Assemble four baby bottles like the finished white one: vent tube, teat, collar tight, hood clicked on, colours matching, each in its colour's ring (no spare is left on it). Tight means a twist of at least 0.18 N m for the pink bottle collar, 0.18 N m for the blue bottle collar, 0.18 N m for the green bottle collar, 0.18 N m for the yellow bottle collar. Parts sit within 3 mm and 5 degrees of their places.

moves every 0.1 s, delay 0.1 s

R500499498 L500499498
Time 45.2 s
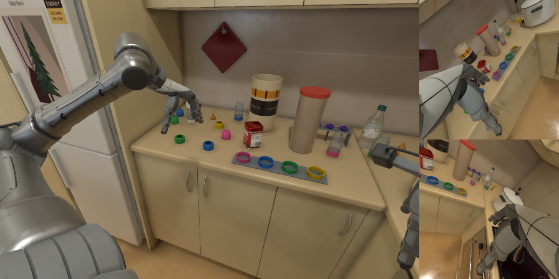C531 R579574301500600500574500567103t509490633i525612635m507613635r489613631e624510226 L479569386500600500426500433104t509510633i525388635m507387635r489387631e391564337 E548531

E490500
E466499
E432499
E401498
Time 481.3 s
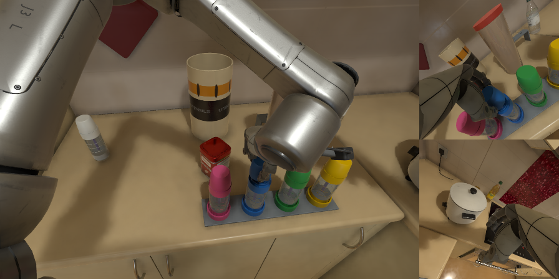C543 R619551309500600500600500495062t512511634i525590636m507590635r489543571e634493235 L528593326499600509504509401041t514478634i526420635m506422635r489453560e470496331 E518542

L501501491514500502500t503471492
L500502494511500502500t503471492
L499502497506500501500t503471492
L498503498t503471492
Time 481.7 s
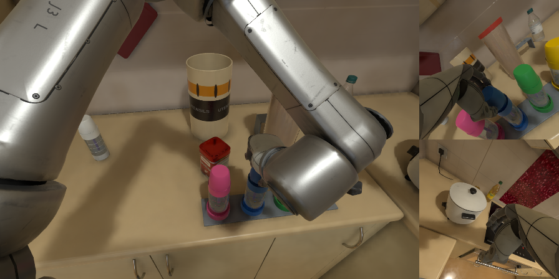C542 R619552309500600500600500495062t512511634i525590636m507590635r489543571e634493235 L529593325497597525504525403041t514478634i526420635m506422635r489453560e481495327 E518542

L498504499501500500500t503471492
L499504500t503471492
L499502500t503471492
L499501501499500500500t503471492
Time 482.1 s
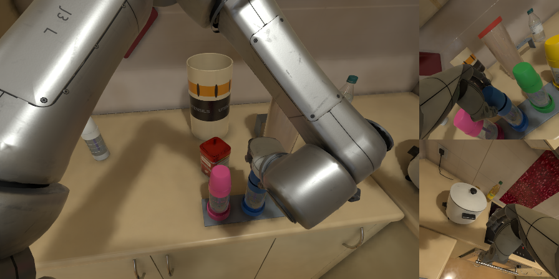C543 R619552309500600500600500495062t512511634i525590636m507590635r489543571e634493235 L529595325497597526504526403041t514478634i526420635m506422635r489453560e483496327 E518542

L498500503497500500500t503471492
L497500505495500499500t503471492
L497501506493500499500t503471492
L498502505489500498500t503471492
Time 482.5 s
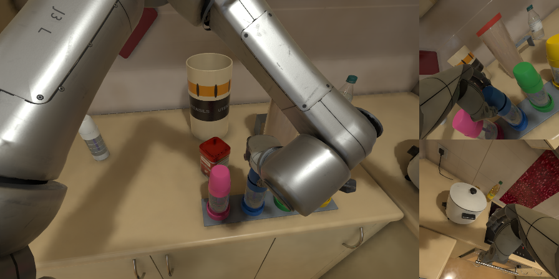C543 R619552309500600500600500495062t512511634i525590636m507590635r489543571e634493235 L528596327497598519504519402041t514478634i526420635m506422635r489453560e477497330 E518542

L499502504487500498500t503471492
L498502502488500498500t503471492
L498503501491500498500t503471492
L498505499495500499500t503471492m500512496e492505505
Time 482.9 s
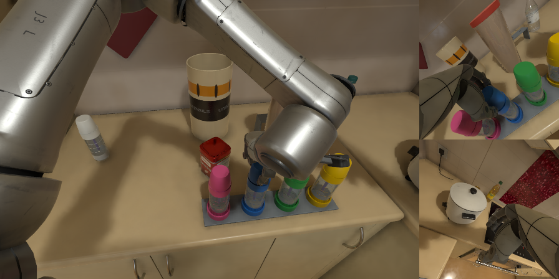C543 R619552309500600500600500495062t512511634i525590636m507590635r489543571e634493235 L529597327500600502504502400041t514478634i526420635m506422635r489453560e467500335 E518542

L499506499t503471492e501504502
L499508499t503471492e503506502
L498509499t503471492m500511497e503507503
L498509499t503471492m500512497e502506503
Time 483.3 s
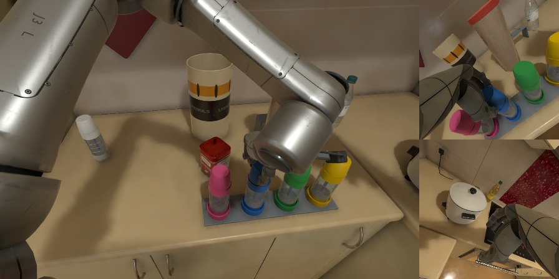C542 R619552310500600500600500495062t512511634i525590636m507590635r489543571e634493236 L529597328500600501504501400041t514479634i526421635m506423634r489453560e467500336 E518542

Lt503471492
Lt503471492
Lt503471492
L498507499t502479496i499510499m500508499
L498503499t500494499i500503500m500502500
L498500500t500501500i500499500m500499500
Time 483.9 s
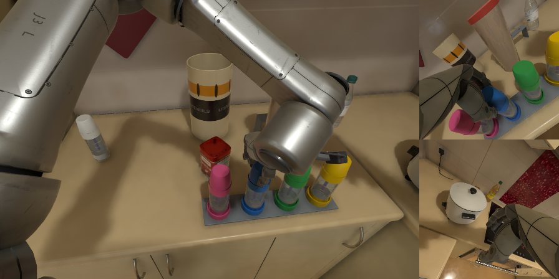C542 R619551310500600500600500495062t512511634i525590636m507590635r489543571e634493236 L529597327500600501504501400042t514480634i526421635m506423634r489453560e467500335 E518542

L498499500
L498496499i500499500m500499500
L498489498t500499500i500499500m500499500
L498481498t500502500i500496500m500497500
